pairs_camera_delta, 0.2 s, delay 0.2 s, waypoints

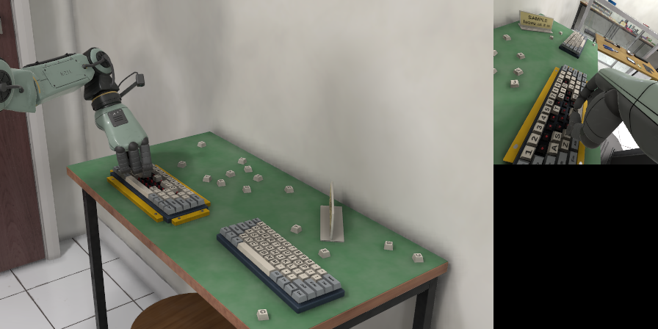R -235 23 1446, 14 87 47, 46 36 -81, 2, tips 22 41 129, 24 69 131, 8 53 79, -13 50 70. Base. Camera 650, 1 -91 -41

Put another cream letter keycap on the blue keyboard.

position x=-1 y=+1 z=+3 rotation rx=+0.4 ry=-0.4 rz=+0.3 grip=-2 thumb thumb_x=+1 thumb_y=+4 thumb_z=-1 index index_x=+1 index_y=-4 index_z=-2 ring ring_x=+0 ring_y=-1 ring_z=+1 | base forward=+0 left=+0 turn_left=+0.0
